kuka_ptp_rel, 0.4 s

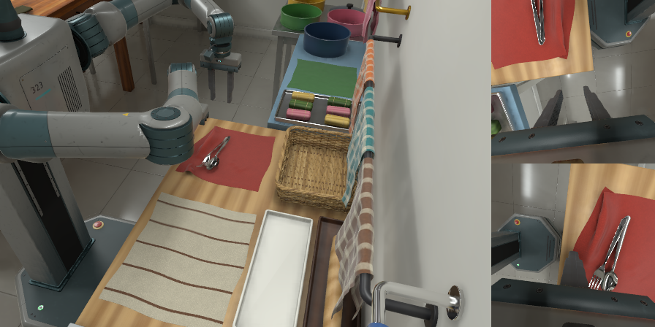R joints 91 -9 -98 103 89 -82 23, 396 183 833, 0 0 -100, 100 -1 0, 0. L joints 111 78 -111 128 93 -86 -41, 433 418 890, 0 -1 -100, -100 1 0, 51. Torso joints 624. Base. Camera 779 -694 1616, -16 73 -67, 97 24 3

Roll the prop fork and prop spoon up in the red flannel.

R: PTP_REL {A1 -0.04, A2 -0.30, A3 0.03, A4 0.82, A5 -0.15, A6 -0.06, A7 1.14}
